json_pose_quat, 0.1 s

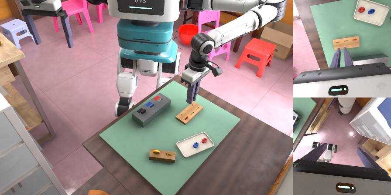R 390 -296 270, 0 0 -100, 0 -100 0, 128. L 405 265 74, 1 0 -100, 84 -55 1, 14. Base. Camera 1078 211 728, -70 -14 -70, -19 98 0
{"right": {"position": [0.390, -0.296, 0.270], "rotation": [0.001, -1.000, 0.001, 0.000], "gripper": 0.128}, "left": {"position": [0.405, 0.265, 0.074], "rotation": [0.003, 0.880, 0.475, 0.002], "gripper": 0.014}, "base": [0.000, 0.000, 0.000]}

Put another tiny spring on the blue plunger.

{"right": {"position": [0.390, -0.297, 0.270], "rotation": [0.000, -1.000, 0.001, 0.000]}, "left": {"position": [0.399, 0.284, 0.061], "rotation": [-0.001, 0.880, 0.475, 0.002]}}
